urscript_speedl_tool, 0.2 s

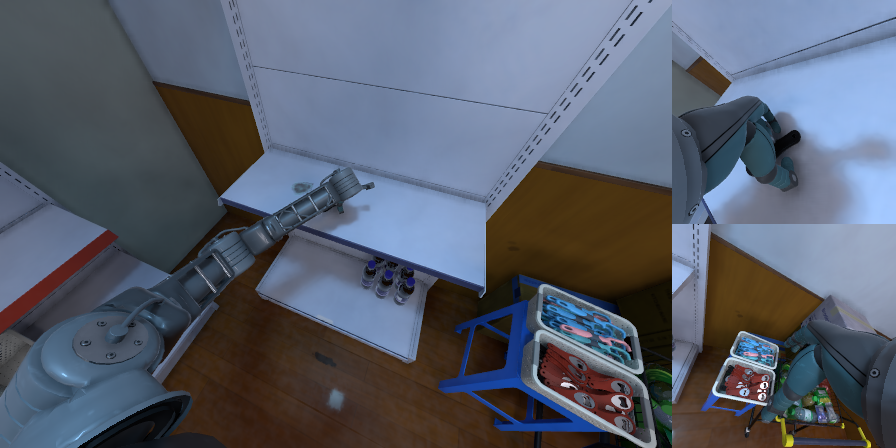R 623 354 -28, 0 100 0, 72 0 70, 96, tips 15 -12 123, 21 106 124, 4 106 125, -13 107 122. L -1 608 565, 0 100 2, 39 2 -92, 28, tips 16 -17 107, 16 -76 108, 6 -44 74, -10 -40 66. Base. Head 46 52. Camera 1480, 0 79 61, 100 0 0

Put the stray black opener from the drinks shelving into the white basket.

speedl(in_tool([0.000, 0.000, 0.000, 0.00, 0.00, 0.00]), a=5) # right
rq_move(0) # right
set_thumb([0.000, 0.000, 0.000]) # right
set_index([0.000, 0.000, 0.000]) # right
set_middle([0.000, 0.000, 0.000]) # right
set_ring([0.000, 0.000, 0.000]) # right
speedl(in_tool([0.000, 0.000, 0.000, 0.00, 0.00, 0.00]), a=5) # left
rq_move(186) # left
set_thumb([0.007, -0.017, -0.002]) # left
set_index([0.003, 0.013, 0.000]) # left
set_middle([0.000, 0.000, 0.000]) # left
set_ring([0.000, 0.000, 0.000]) # left
set_base([0.000, 0.000, 0.00])
set_head([0.00, 0.00])
